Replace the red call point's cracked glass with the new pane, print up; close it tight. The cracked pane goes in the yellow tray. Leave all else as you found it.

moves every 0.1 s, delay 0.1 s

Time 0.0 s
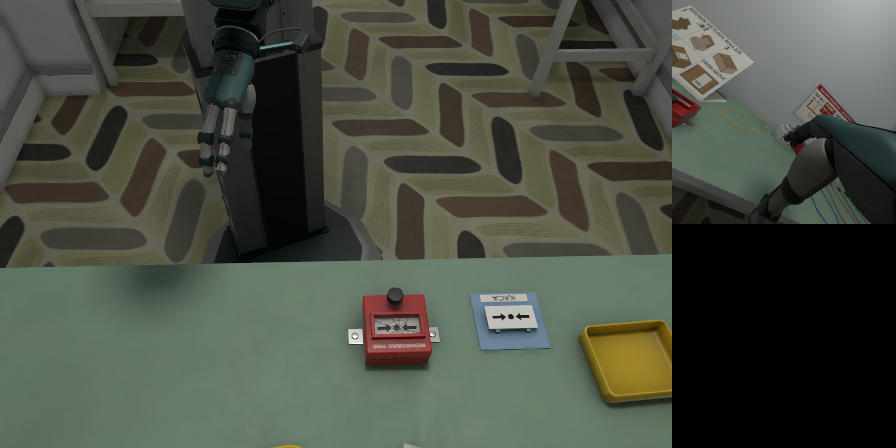C553 R461632379494588454480453414096t515488623i521606624m504606625e454536367

hold
B500500502
B500500509
B500500518
B500500528
B500500536
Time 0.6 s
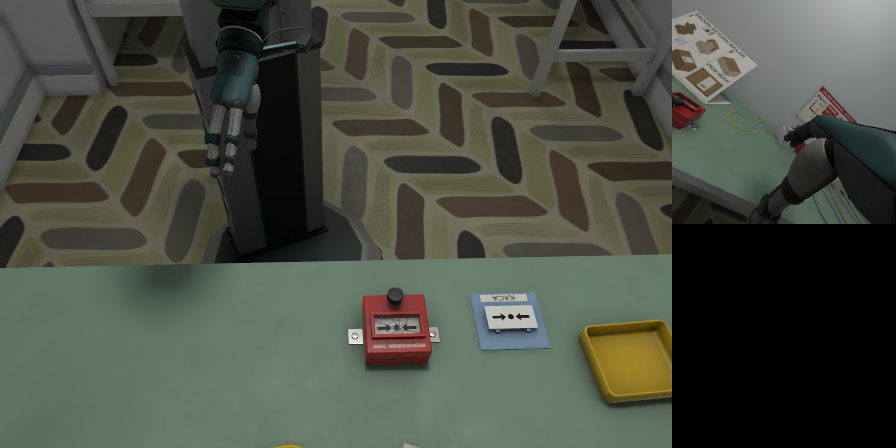C553 R463632379496588453483453413096t515488623i521606624m504606625e457536367

B500500544
R501500500 B500500552
B500500559
B500500565
B500500570
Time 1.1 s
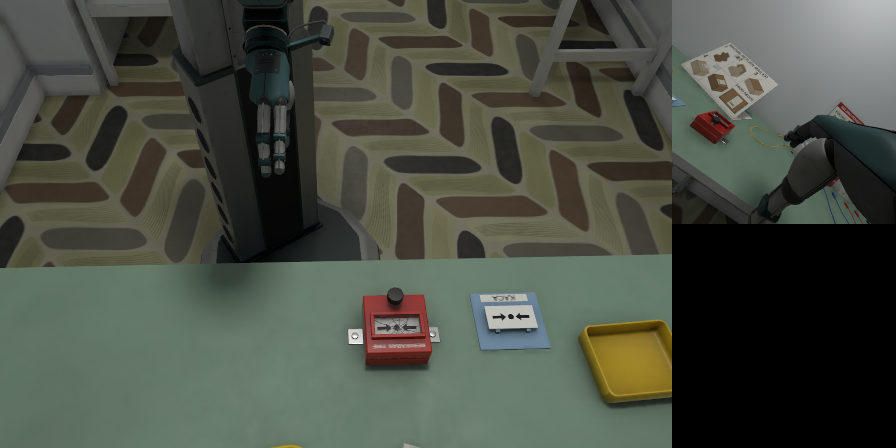C553 R479632380504588453499453412096t515488623i521606624m504606625e473536367

B500500576
B500500580
B500500582
B500500584
B500500585
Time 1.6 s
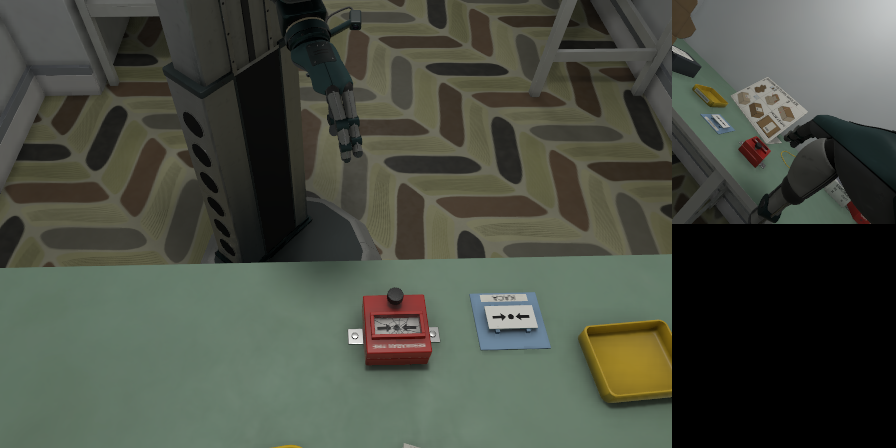C553 R502632388517588456524453415096t515488623i521606624m504606625e499536373

B500500585
B500500585
B500500582
B500500579
B500500575
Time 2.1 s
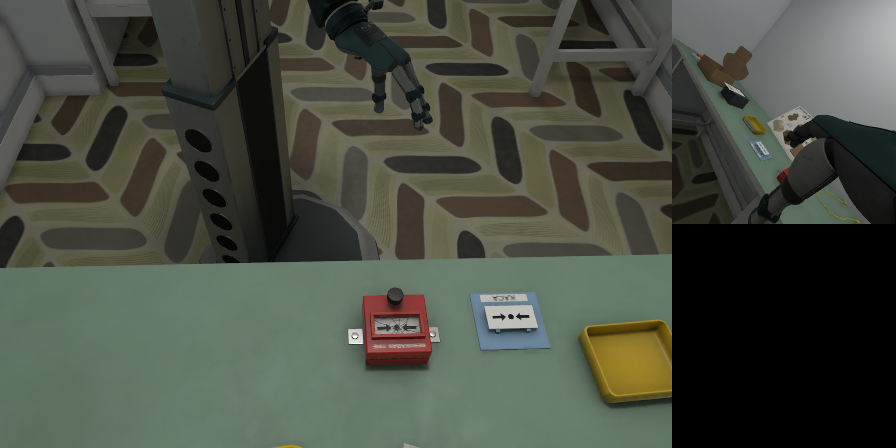C553 R523632403530588464549453426096t515488623i521606624m504606625e525536388

B500500571
B500500564
B500500558
B500500551
B500500543
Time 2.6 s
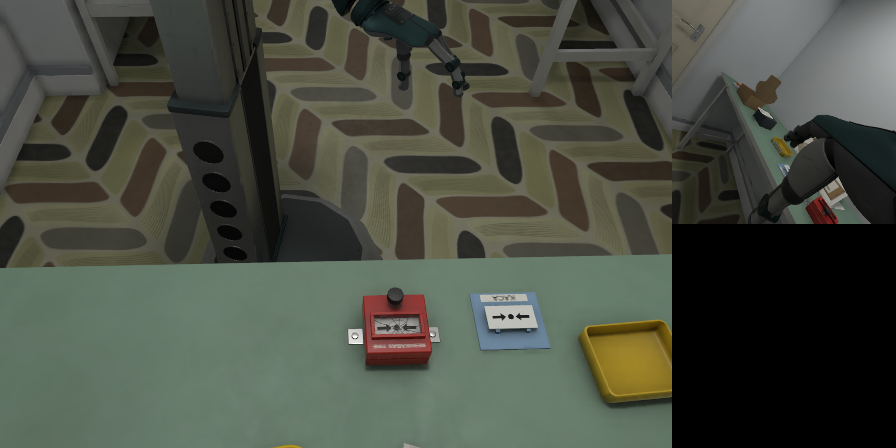C553 R536632419537588472565453440096t515488623i521606624m504606625e542536406

B500500534
B500500526
B500500517
R500500499 B500500508
B507500502
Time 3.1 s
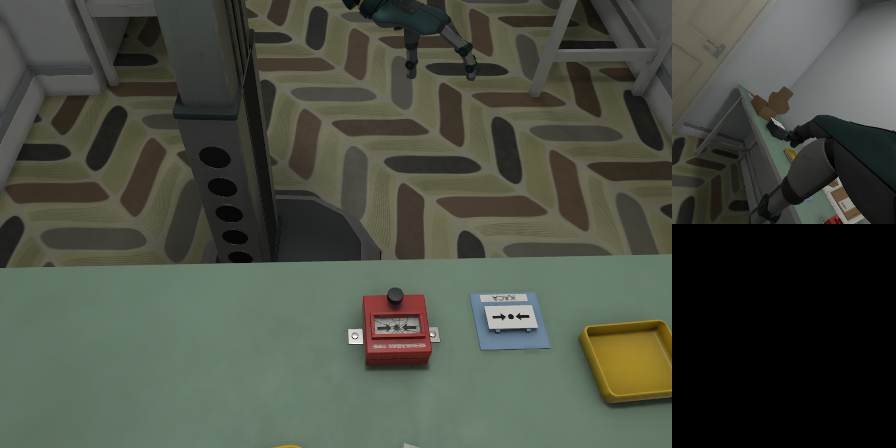C553 R540632426540588476571453447096t515488623i521606624m504606625e548536415

B520500500
B536500499
B549500499
B556500500
B555500500
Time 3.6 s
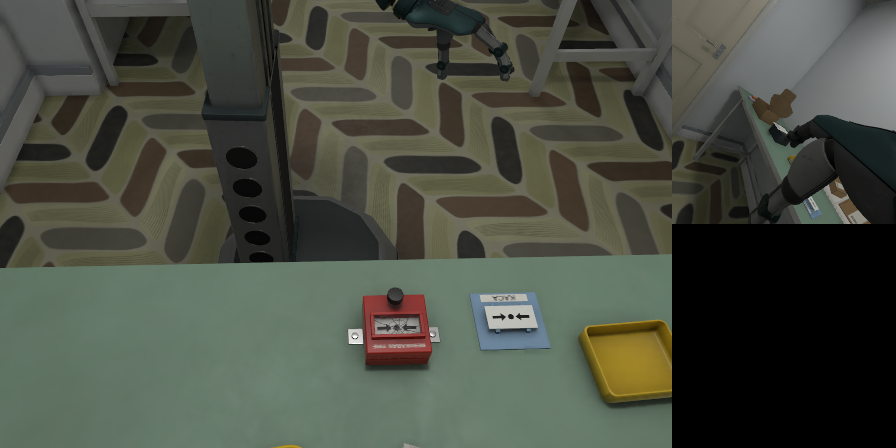C553 R556632425540588476571453447096t515488623i521606624m504606625e561536415

B549500500
B537500500
B522500500
hold
hold
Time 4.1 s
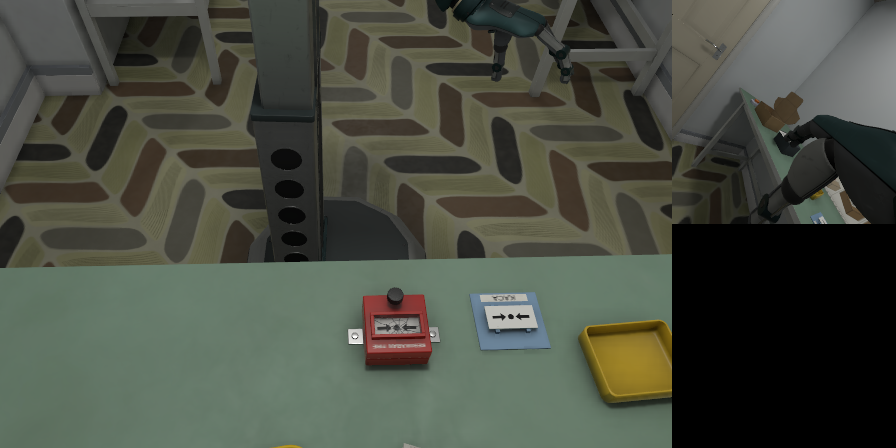C553 R576633425540589476571454447096t515488623i521606624m504606625e583536414

hold
hold
hold
R500500500
hold
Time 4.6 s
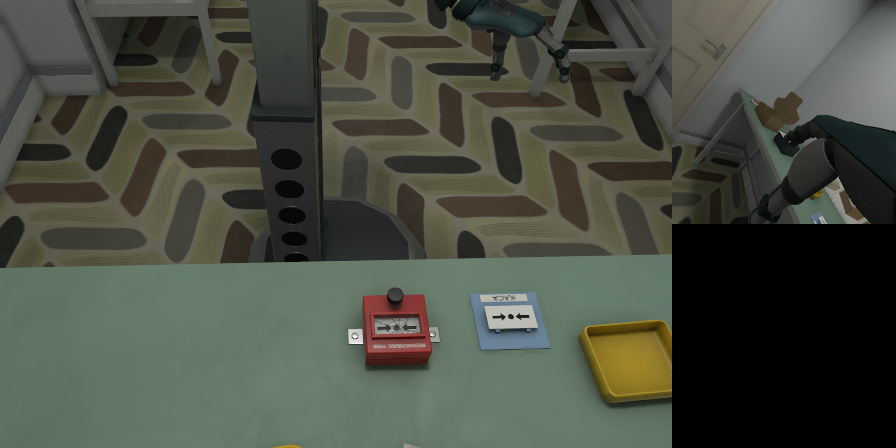C553 R576632425540588476571453447096t515488623i521606624m504606625e584536414

hold
hold
hold
hold
R500505500e500505500
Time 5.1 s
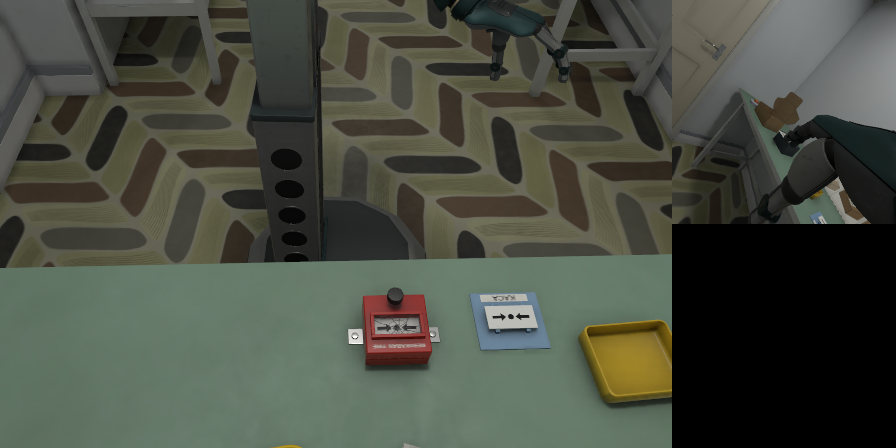C553 R575632425540588476571453447096t515488623i521606624m504606625e584536414

R500513500e500513500
R500520500e500520500
R500523500e500523500
R500521500e500521500
R500514500e500515500
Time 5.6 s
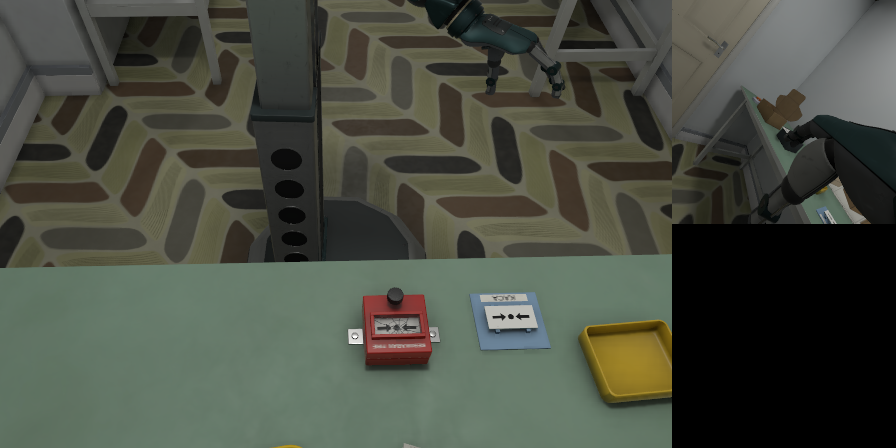C553 R575641425540588476571453447096t515488623i521606624m504606625e583544414

hold
R500501500
hold
hold
hold
hold
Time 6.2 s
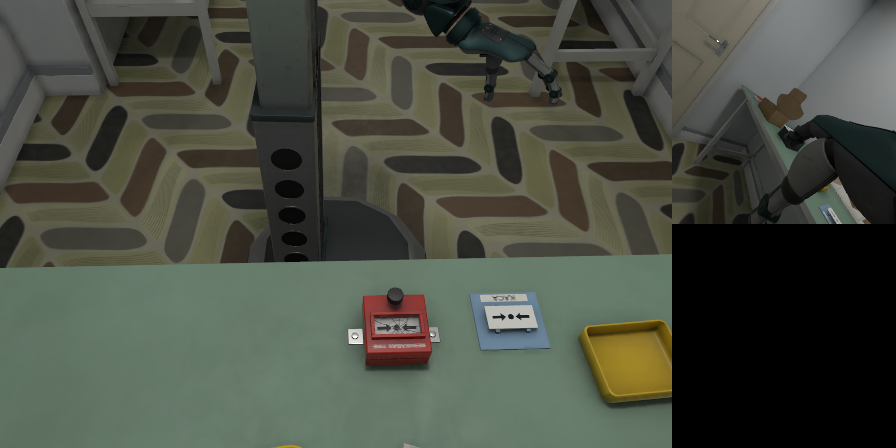C553 R575644425540588476571453447096t515488623i521606624m504606625e584547414

Ri499500500m500490500
Ri497500500m500466493
Ri495500500m501445471
Ri495500500m502451457
Rm502473461
Rm501492479
